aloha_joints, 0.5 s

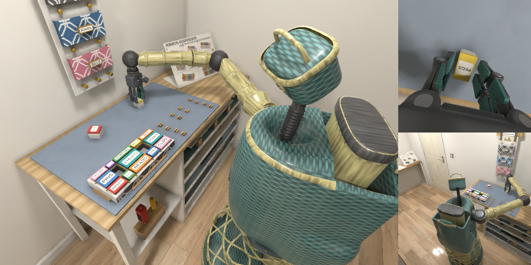R joints 104 55 82 87 98 94 -132, 818 -401 69, 0 0 -100, 27 96 0, 46. Torso joints 438. Base. Camera 195 574 768, 18 -73 -66, -96 -27 3
[1.820, 0.952, 1.429, 1.516, 1.710, 1.637, -2.308, 0.41, 0.438, 0.000, 0.000, 0.000]

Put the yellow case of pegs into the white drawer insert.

[1.819, 0.948, 1.428, 1.510, 1.715, 1.642, -2.310, 0.27, 0.438, 0.000, 0.000, 0.000]
